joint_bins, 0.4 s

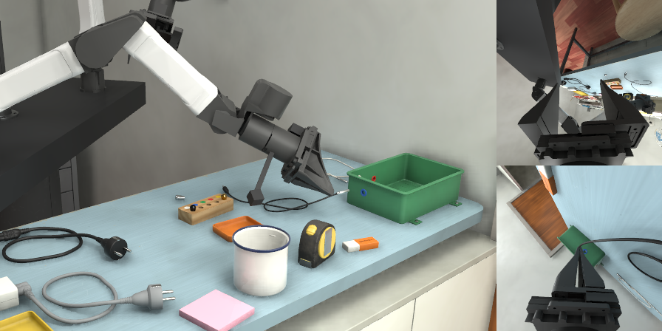R joints 13 64 69 -17 95 -46, 731 -185 56, 89 13 -45, -43 62 -66, 1. L joints 24 -5 113 59 53 -43, 274 120 216, -8 -63 -77, 93 23 -28, 75. Camera 778 -1341 514, -16 93 -34, 98 18 2

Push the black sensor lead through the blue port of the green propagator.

127 139 139 88 113 59 0 128 128 128 128 128 128 255
